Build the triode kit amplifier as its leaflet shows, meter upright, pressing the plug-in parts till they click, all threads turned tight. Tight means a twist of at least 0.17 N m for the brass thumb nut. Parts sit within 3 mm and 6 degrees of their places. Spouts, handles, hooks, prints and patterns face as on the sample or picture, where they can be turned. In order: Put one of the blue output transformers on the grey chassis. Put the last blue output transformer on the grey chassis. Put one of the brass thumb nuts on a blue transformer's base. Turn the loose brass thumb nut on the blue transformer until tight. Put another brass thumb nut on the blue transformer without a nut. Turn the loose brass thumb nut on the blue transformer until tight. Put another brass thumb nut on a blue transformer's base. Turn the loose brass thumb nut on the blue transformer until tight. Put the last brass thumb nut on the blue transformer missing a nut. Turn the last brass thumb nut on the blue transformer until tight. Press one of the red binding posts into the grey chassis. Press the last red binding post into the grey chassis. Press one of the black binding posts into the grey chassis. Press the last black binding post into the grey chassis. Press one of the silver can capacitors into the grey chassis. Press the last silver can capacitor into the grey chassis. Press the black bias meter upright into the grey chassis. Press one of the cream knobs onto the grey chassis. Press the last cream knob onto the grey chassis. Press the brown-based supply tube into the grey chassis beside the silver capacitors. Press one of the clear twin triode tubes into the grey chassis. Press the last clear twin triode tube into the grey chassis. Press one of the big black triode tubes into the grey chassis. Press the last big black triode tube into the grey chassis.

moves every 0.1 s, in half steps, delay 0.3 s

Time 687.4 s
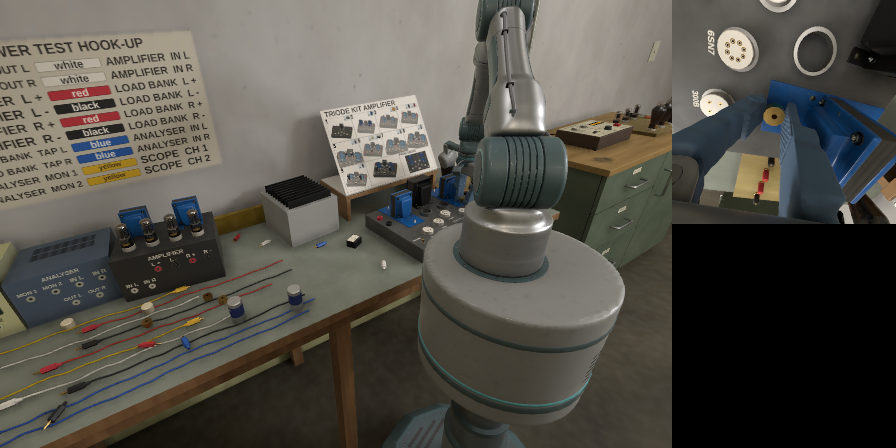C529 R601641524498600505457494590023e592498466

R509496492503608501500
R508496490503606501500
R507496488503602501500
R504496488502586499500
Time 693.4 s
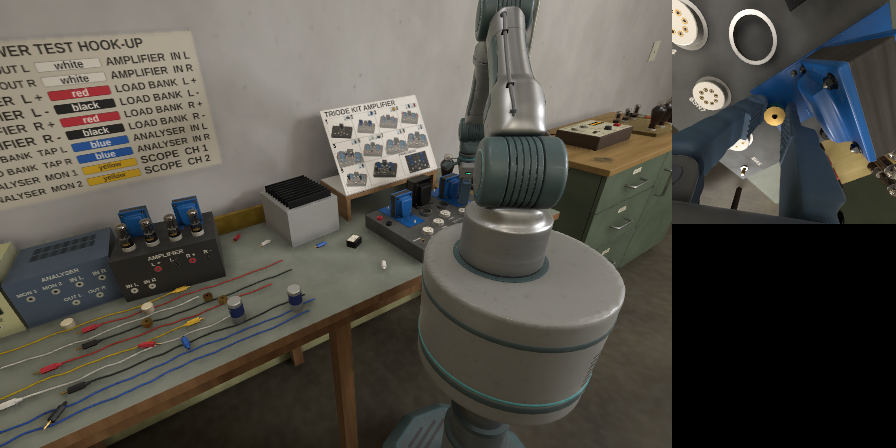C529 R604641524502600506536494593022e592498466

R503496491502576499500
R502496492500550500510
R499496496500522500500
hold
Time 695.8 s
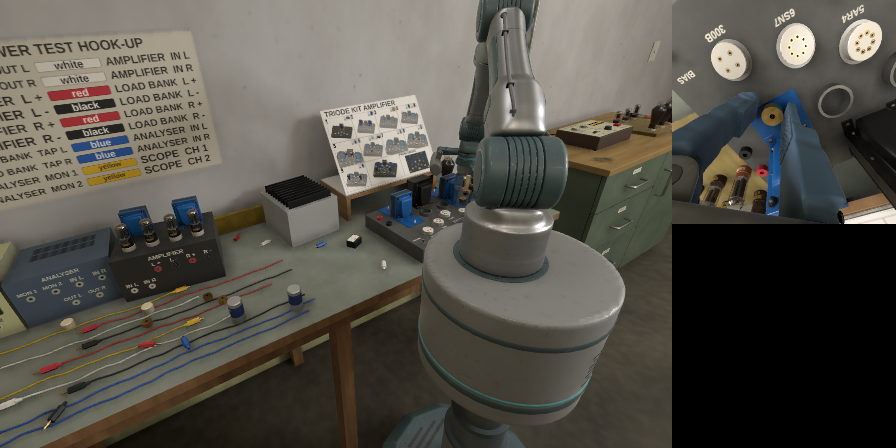C529 R599641521493600501401493509033e592499466

R507498493500424500500
R507498496500452500480
R505498497500478500500
hold
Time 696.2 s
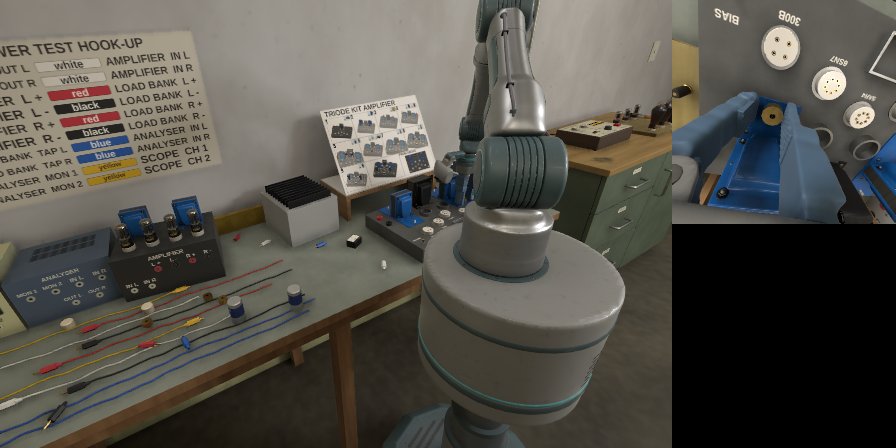C529 R600641519495600496421493440033e592499466

hold
hold
hold
hold
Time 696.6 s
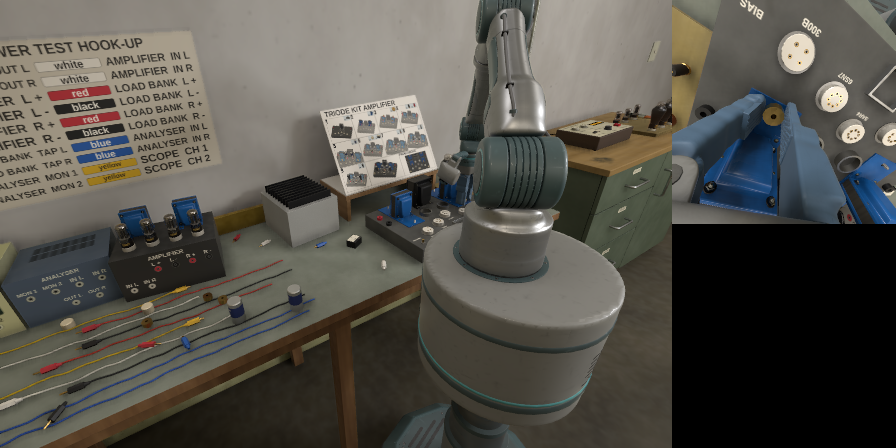C529 R600641518495600495431493428024e592499466

hold
R500496500500524500500
R497496502500552500500
R496498505500578500500
R497498507500596500500
R498498508501606502500
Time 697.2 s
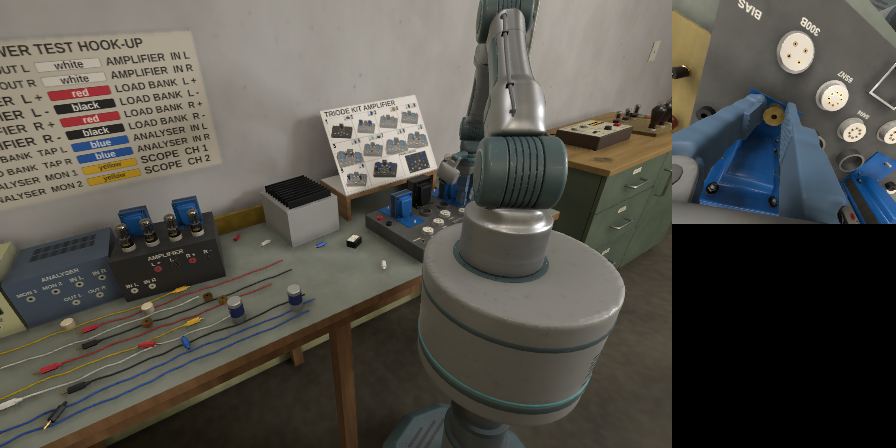C529 R600641519494600495426493433024e592500466

R501496509501608502500
R503496508501608502500
R507496507501608502500
R508496504503608501500
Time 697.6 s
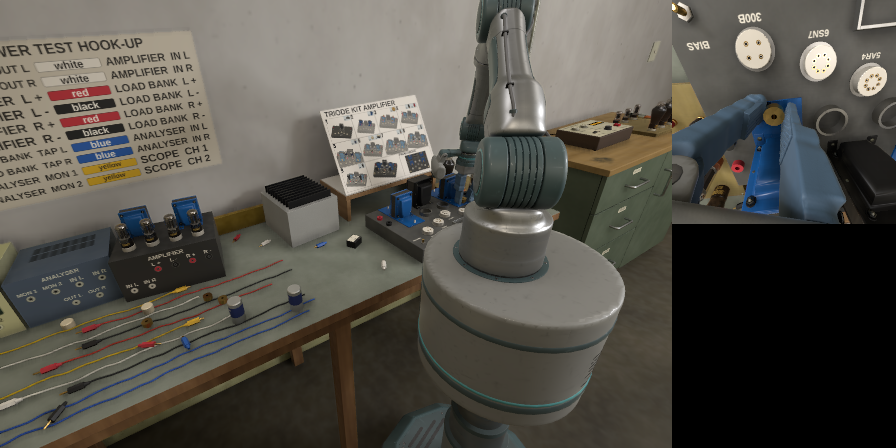C529 R599641521493600500400493503024e593499466

R509496503503608501500
R511496502501608502500
R512496499501608502500
R512496497503608501500
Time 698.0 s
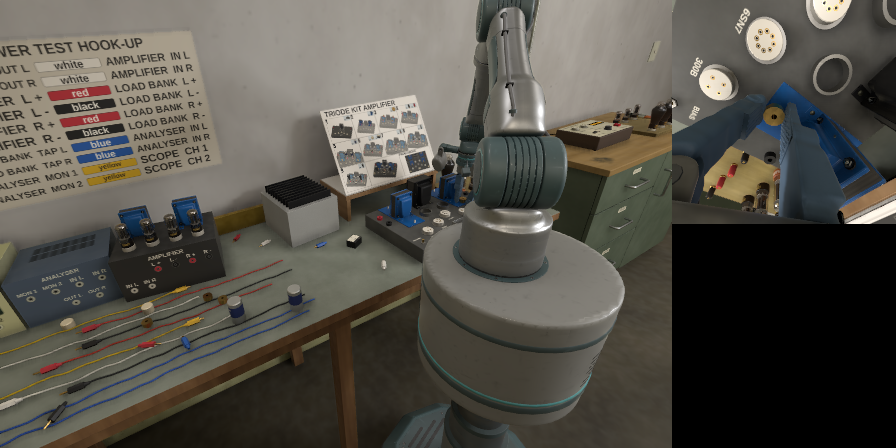C529 R600641523495600504426494567024e592499466

R511496495503606501500
R512496492503606501500
R511496491503608501500
R509496489502608499500
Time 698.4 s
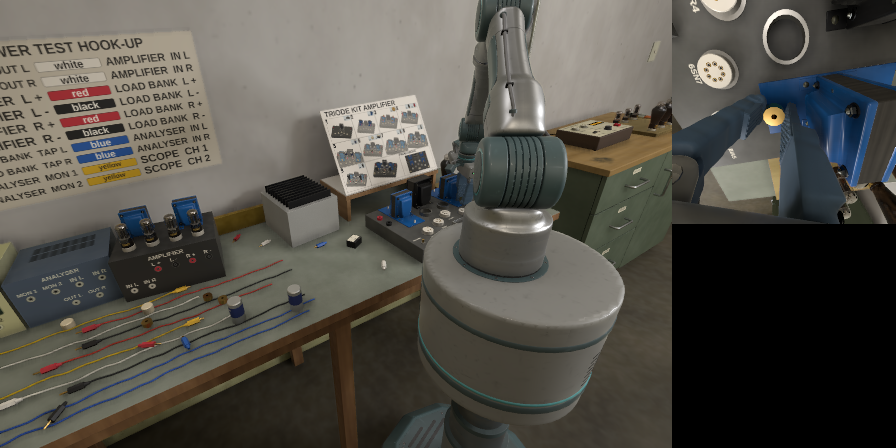C529 R603641524500600506496494600024e592499466

R507496488502604499500
R504496488502586499500
R502496489502564499510
R500496493501536497508
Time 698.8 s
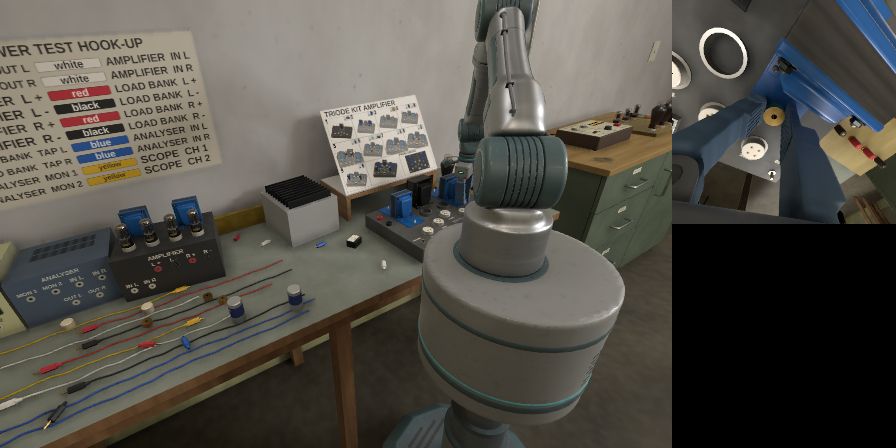C529 R605641523504600504569494572024e592499466

hold
hold
hold
hold
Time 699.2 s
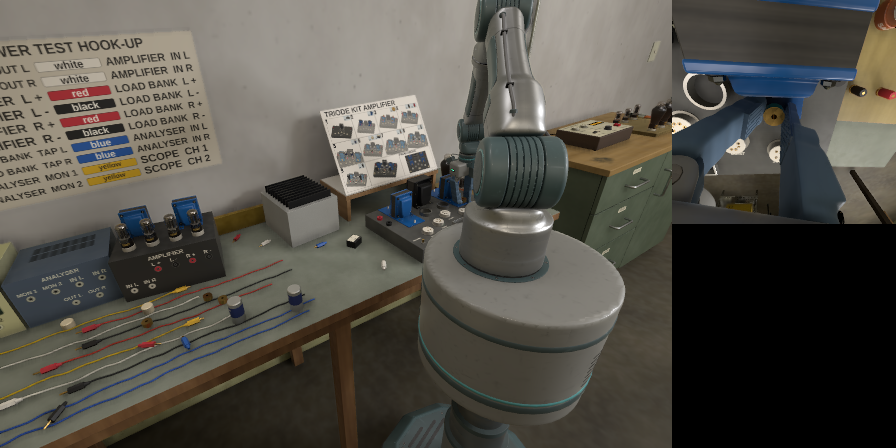C529 R606641522506600502595494531024e591499466

hold
R497496495500498500500
R498496497500494500500
R499496498500476500500
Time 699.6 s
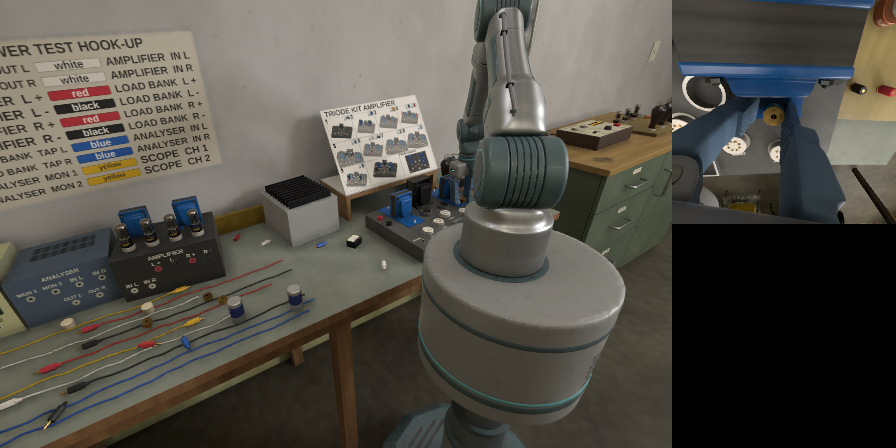C529 R606641522507600502595493530032e591499466

R499496503500450500500
R497496507500422500500
R493498507500404500500
R490498507500394500500
